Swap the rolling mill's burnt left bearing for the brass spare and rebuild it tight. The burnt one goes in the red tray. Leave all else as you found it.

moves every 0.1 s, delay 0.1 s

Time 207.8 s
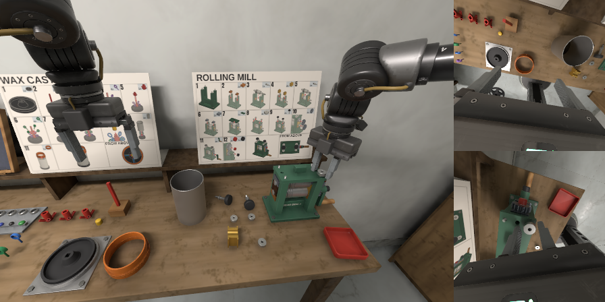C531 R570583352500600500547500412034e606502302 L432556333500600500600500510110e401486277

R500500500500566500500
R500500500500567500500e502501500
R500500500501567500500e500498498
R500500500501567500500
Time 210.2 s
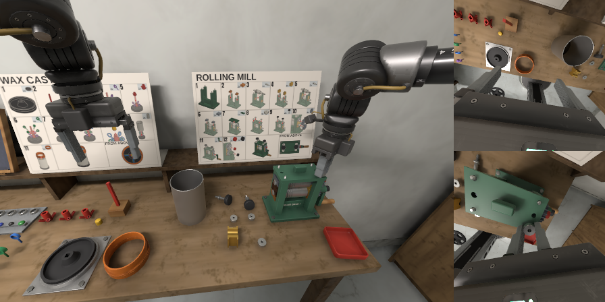C531 R570583352500600500578500562022e607504304 L432556333500600500600500510110e401486277

R499500500500463500500
R499500500500443500500e495491495
R499500500500435500500
R499500500500433500500
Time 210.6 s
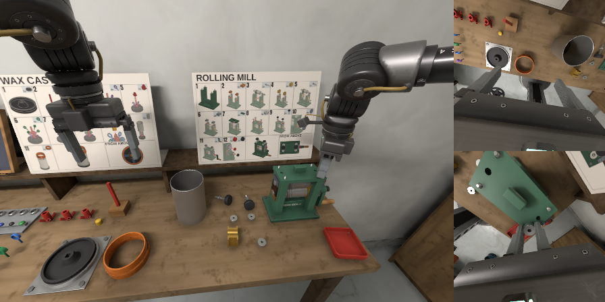C531 R569583352500600500537500593022e606503303 L432557333500600500600500510110e400486277

R499500500500432500500e499498499
R499500500499432500500
R499500501499433500500
R499500501500433500500e500501501
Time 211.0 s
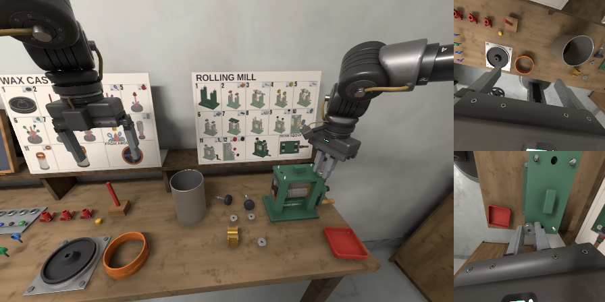C531 R569583352500600500450500586022e605501302 L432556333500600500600500510110e400486277

R499500501500433500500
R499500501500433500500e501501501
R499500501500433500500
R499500501500433500500
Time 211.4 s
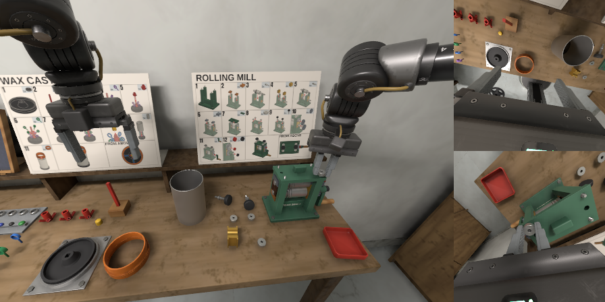C531 R569583352500600500401500515022e605501302 L432557333500600500600500510110e400487277

R499500501500433500500e501503502
R498500501500432500500
R498500501500432500500
R498500501500433500500e500501501 L499500500
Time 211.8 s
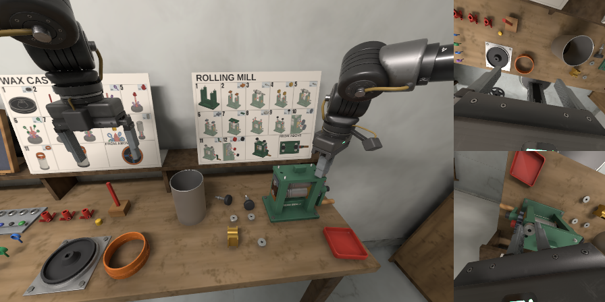C531 R569583352500600500428500431022e605501302 L432557333500600500600500510110e400487277

R499500500500434500500
R500500500499434500500e501502501 L500500500
R500500500499433500500
R500500500500433500500
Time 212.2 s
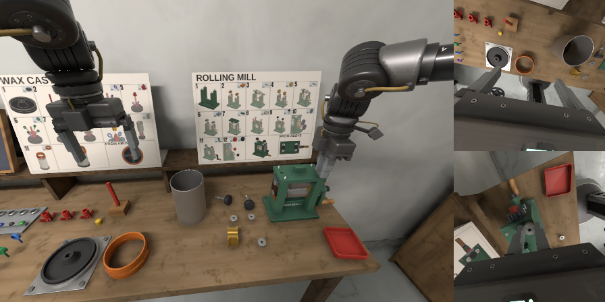C531 R570583352500600500508500400021e605501302 L432557333500600500600500510110e400487277

R500499500500433500500
R500499501500447500500
R499500501500471500500
R499500501500490500500
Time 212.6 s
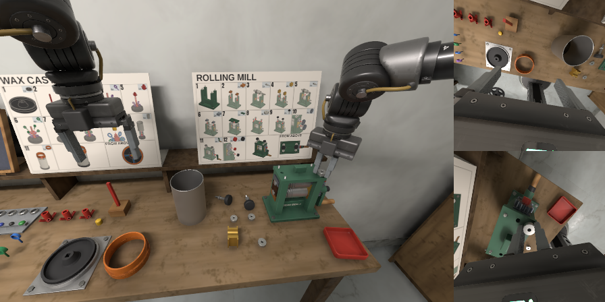C531 R570583352500600500576500435021e604499301 L432556333500600500600500510110e401486277

hold
hold
R500500501500501500513
hold
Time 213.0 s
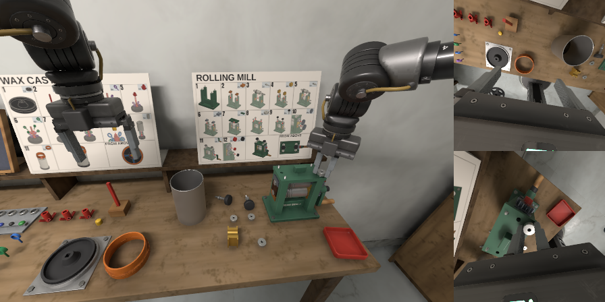C531 R570583352500600500579500439021e604499300 L432556333500600500600500510110e401486277

R499500501 L499500500
hold
R500499499500504500500 L500500500
R501499499500525500500
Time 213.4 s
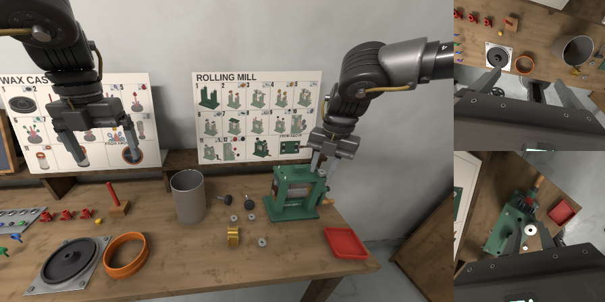C531 R569583352500600500578500438034e604499300 L432557333500600500600500510110e401486277

R501500499500548500500
R500501500500563500500
R500500500500566500500
R500500500500568500500
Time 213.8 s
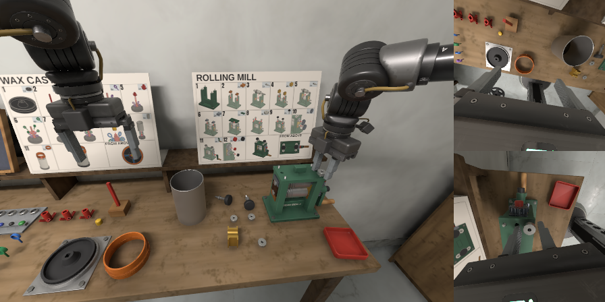C531 R570583352500600500527500404034e606501302 L432557333500600500600500510110e401487277

R500500500500567500500
R500500500500567500500e504506503
R500500500500566500500e500499499
R500499500501567500500
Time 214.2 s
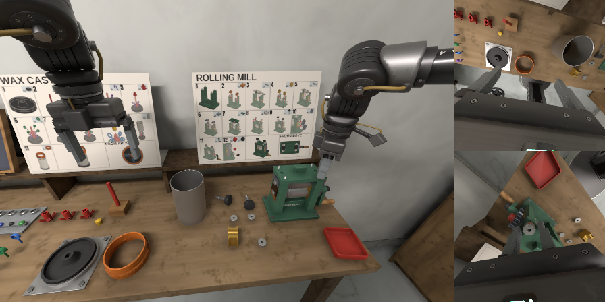C531 R570583352500600500441500419034e608505304 L432557333500600500600500510110e401487277

R500499500501567500500e501501501
R500500500500567500500e500499500
R500500500500567500500e498497499
R500500500500566500500
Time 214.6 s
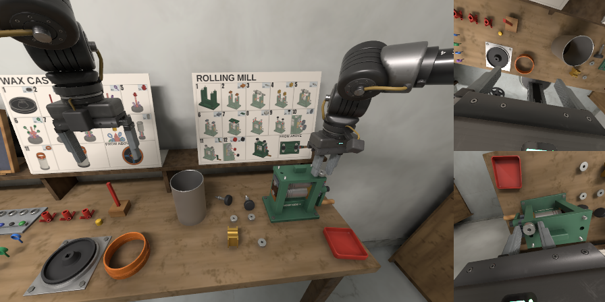C531 R570583352500600500400500496034e608504304 L432557333500600500600500510110e400487277

R500500499500567500500e499499499
R500500500500567500500
R500499500500567500500e500501501
R500500500500567500500e500500500
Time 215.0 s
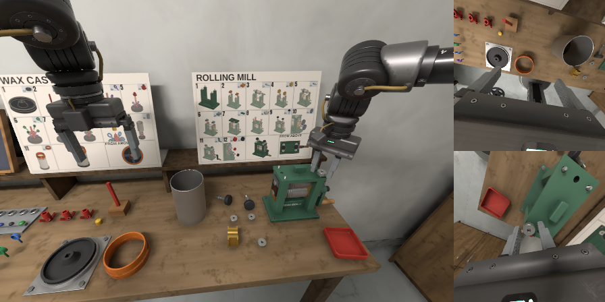C531 R570583352500600500435500576034e607504303 L432557333500600500600500510110e401487277

R500500500500567500500e498497499
R499500499500567500500
R500500499500567500500e499499500
R500500500500567500500
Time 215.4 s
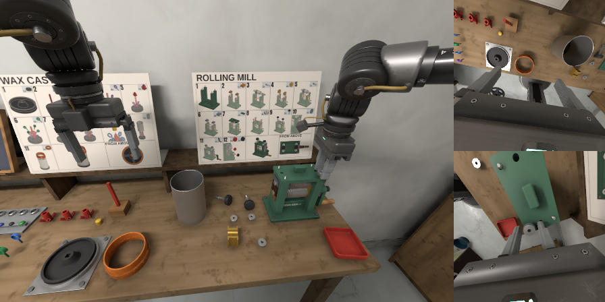C531 R570583352500600500519500598034e608504304 L432557333500600500600500510110e401487277

R500499500500563500478e499500500
R500500500500542500500
R500500500500518500500
hold
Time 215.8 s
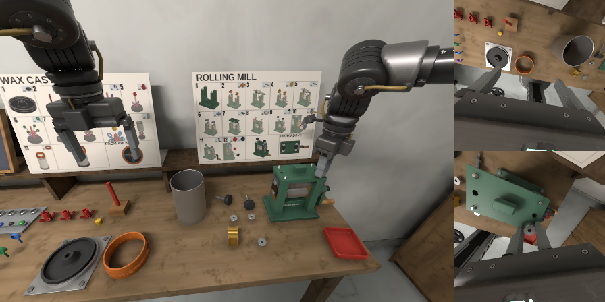C531 R570583352500600500578500563023e608504304 L432556333500600500600500510110e401486277

R500500500500496500500
R500500500500475500500
R500500500500452500500
R500500500500437500500e496492496
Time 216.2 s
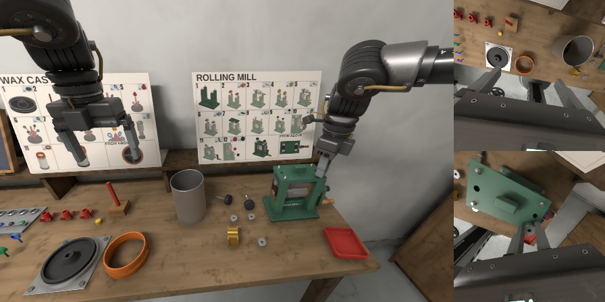C531 R570583352500600500564500577022e608504304 L432556333500600500600500510110e401486277

R500500500500434500500
R500500500500433500500
R500500500500433500500e494491495
R500500500500433500500e497496498
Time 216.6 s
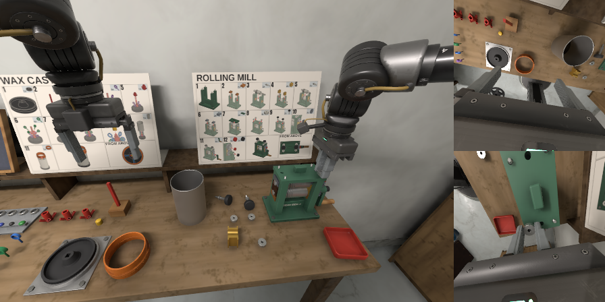C531 R570583352500600500481500598022e607502302 L432557333500600500600500510110e401487277

R500500500500433500500
R500500501500433500500e500501501
R500500501500433500500e500501502
R499500501500433500500 L499500500
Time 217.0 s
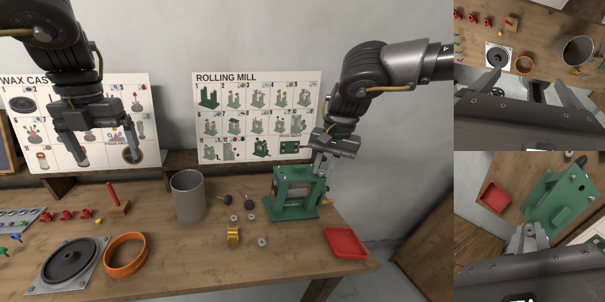C531 R570583352500600500411500546022e606500301 L432557333500600500600500510110e401487277

R499500501500433500500e500502502
R499500501500433500500
R499500501500433500500
R498500501500433500500e499500501
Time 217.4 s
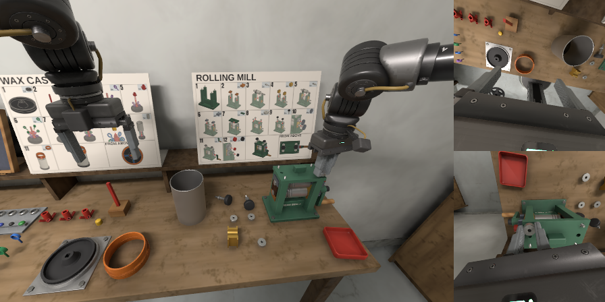C531 R570583352500600500408500460022e606501302 L432557333500600500600500510110e400487277

R498500501500432500500
R498500501500433500500e501501501
R499500500500433500500e502502500
R499500500500433501500
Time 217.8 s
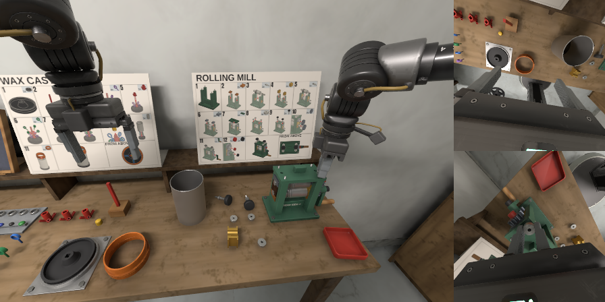C531 R570583352501600500475500403021e605500302 L432557333500600500600500510110e400487277

R499500501500433500500e500500500
R500499500500433500500 L500500500
R500498500500438500500
R499497501500459500500
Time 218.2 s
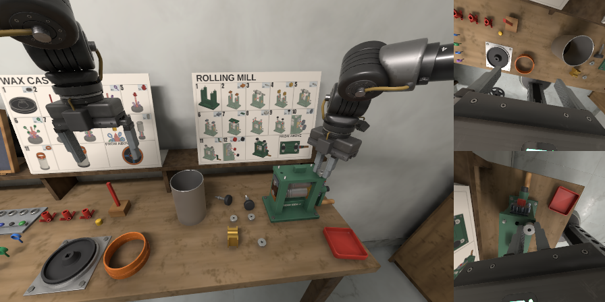C531 R570583352500600500568500426021e605500301 L432557333500600500600500510110e400487277

R499497501500482500500
hold
hold
hold
R499492500 L500500500
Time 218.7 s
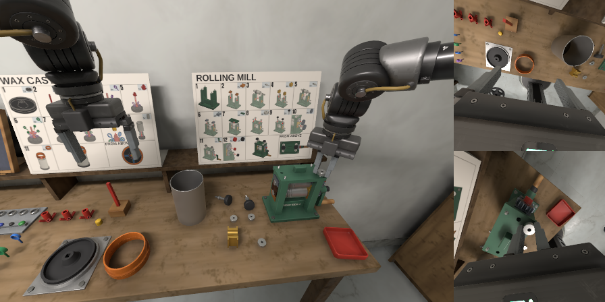C531 R570583352500600500579500438021e605499301 L432557333500600500600500510110e400487277

R498485499500501500500
R489478496500504500500
R477471492501511500500
R458469485501524500500
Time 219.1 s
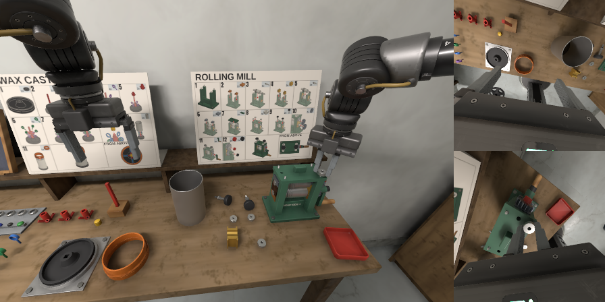C532 R568581351501600499577499436022e603498299 L432557333500600500600500510110e400486276

R443474480501539500500 L495500496
R442489480500547500500
R464497488500534500500
R488501495
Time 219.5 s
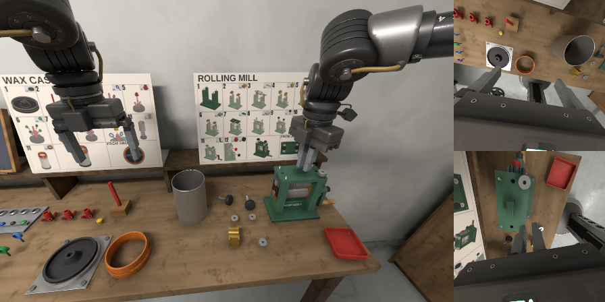C531 R549572345501600501538500407012e597494301 L432557333500600500600500510110e401487277

R501501498
L500499499
R499499499500500501500
hold
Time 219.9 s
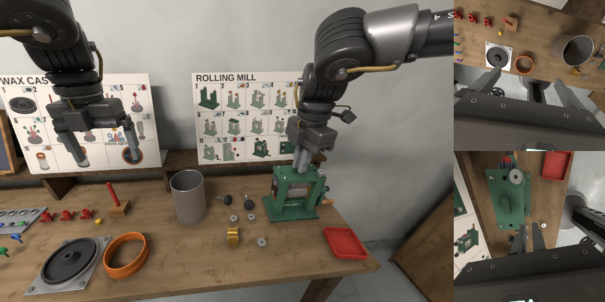C531 R548572344501600500531500405012e594494302 L432557333500600500600500510110e400487277

hold
hold
R504500501500504500522
R507501502500510500500
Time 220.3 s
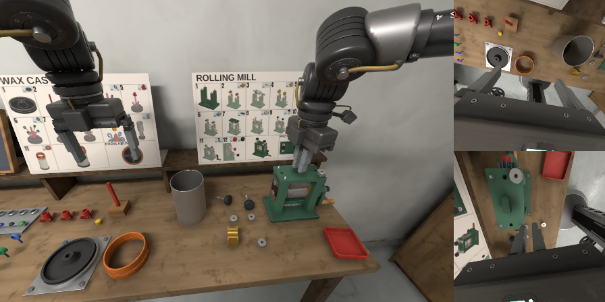C531 R548572344500600500531500405012e595495302 L432557333500600500600500510110e400487277

R511502504500523500500
R513502505500535500500e505500497
R515502506500547500500e505499496
R516502506500554500500e507502499
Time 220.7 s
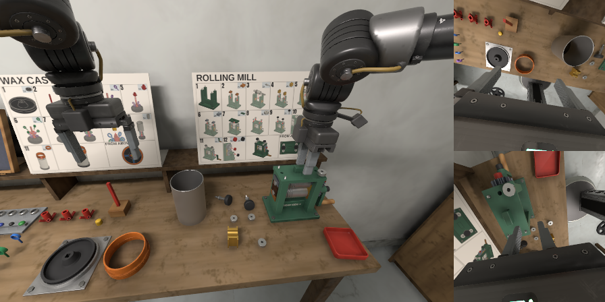C531 R552573345500600500497500400034e597496302 L432557333500600500600500510110e400487277

R517503506500558500500e510506501
R517503506500559500500e508503498
R518503506500559500500e507503498
R517502506500558500500e509505500
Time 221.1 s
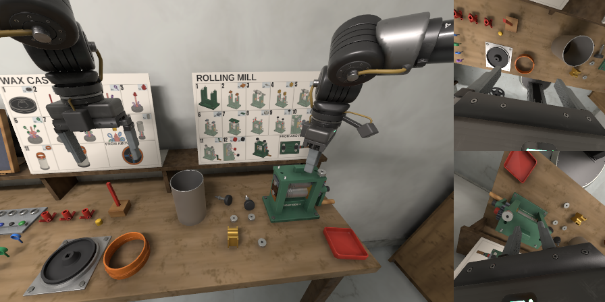C531 R558574348500600500428500431034e600497301 L432557333500600500600500510110e400487277

R517503506500559500500e507503499
R516503507500558500500e506502499
R516502506500553499500
R514502505500546499500
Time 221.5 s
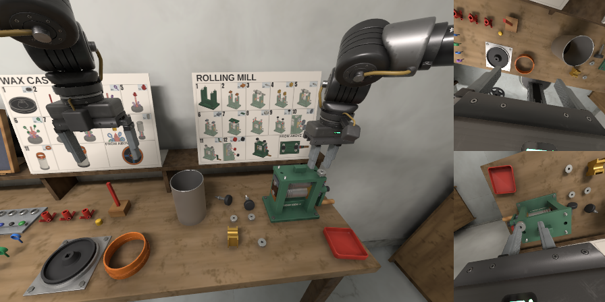C531 R565575351499600500400499502034e603498300 L432557333500600500600500510110e400487277

R512502504500532500500
R510501504500519500500
R506501502500508500500
R502500501
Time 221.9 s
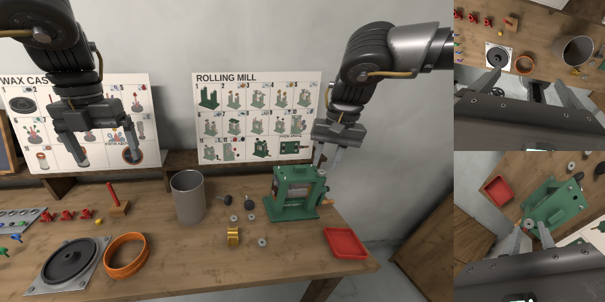C531 R570576352500600500409500541034e606501301 L432557333500600500600500510110e400487277

hold
hold
hold
hold
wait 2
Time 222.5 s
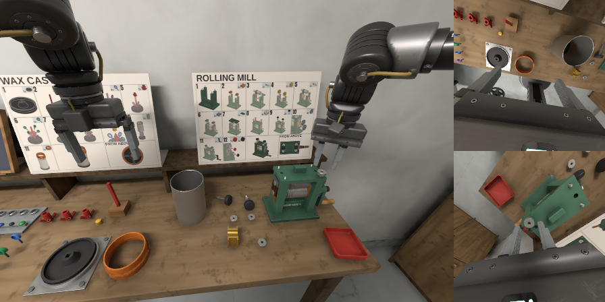C531 R570576352500600500409500541034e606501301 L432557333500600500600500510110e400487277

hold
R500500499
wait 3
R500506499
R500512499
R500517499
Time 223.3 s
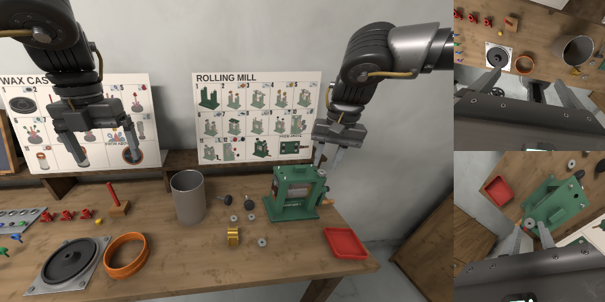C531 R570577352500600500409500541034e607502302 L432557333500600500600500510110e400487277

R501516500
R500512500
R500508500
hold
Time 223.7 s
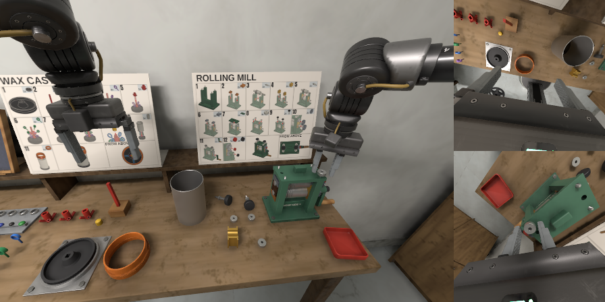C531 R570582352500600500409500541034e608504303 L432557333500600500600500510110e400487277

hold
hold
R500500500501500500478
hold
hold
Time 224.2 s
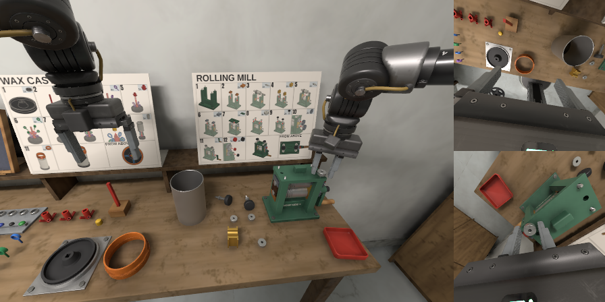C531 R570583352500600500409500541034e608505303 L432557333500600500600500510110e400487277

hold
hold
hold
hold
hold
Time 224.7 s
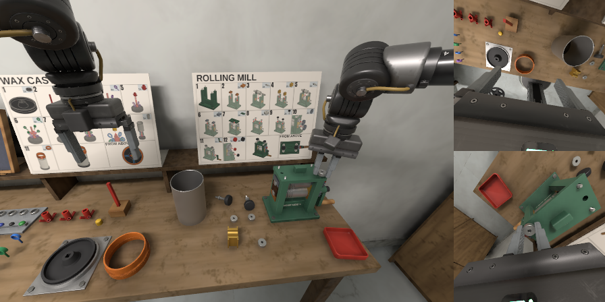C531 R570583352500600501409499541022e609505303 L432557333500600500600500510110e400487277

R500500499500476499500e496494497
R500500500500451499500
R500500500499435499500
R500500500499434499500e494491496
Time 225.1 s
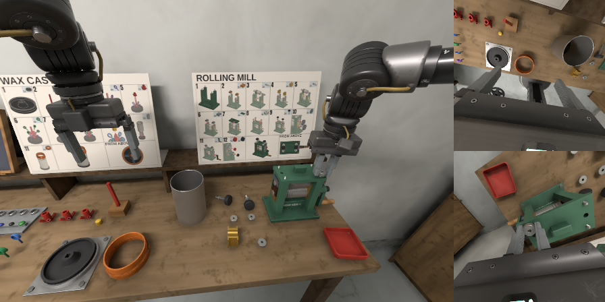C531 R570583352500600501400500501022e608503303 L432557333500600500600500510110e400487277

R500500500500434500500
R500500500500434500500e500499498
R501500499500433500500
R500499500500434500500e501501500
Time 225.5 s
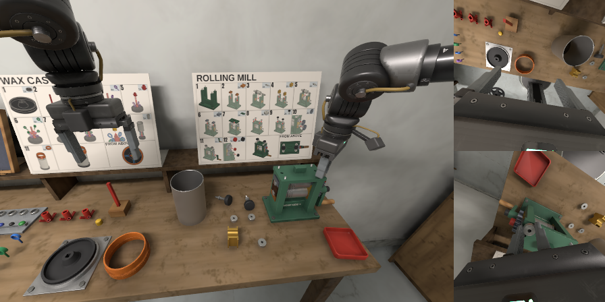C531 R570583352500600500436500423022e606501302 L432557333500600500600500510110e400487277

R500498500500434500500
R500497500500437500500
R500498499500457500500
hold
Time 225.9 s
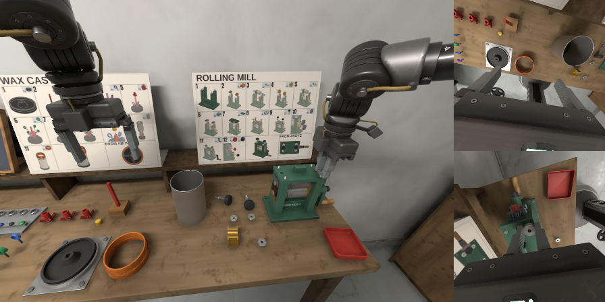C531 R570582352500600501521501402022e606500301 L432557333500600500600500510110e400487277

hold
hold
R500494500
R499488499
R490482495500503500500
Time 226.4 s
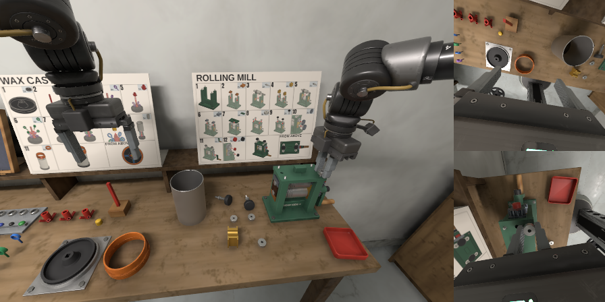C531 R570582352500600500524500403022e605499300 L432557333500600500600500510110e400487277

R478480491500507500500
R462481486500518500500
R450485482500529500500
R442490478500537500500
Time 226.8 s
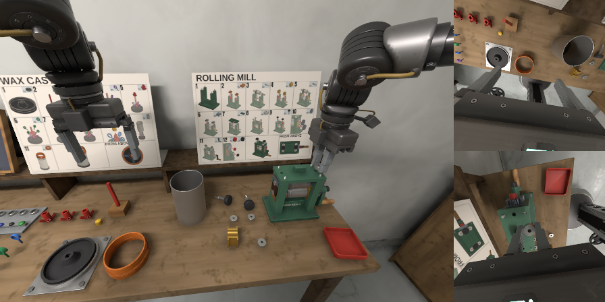C531 R562575349500600501513501401022e601496299 L432557333500600500600500510110e400487277

R439495477499540500500
R443510479499540500500
R449527481500540501500
R460544485500540501500
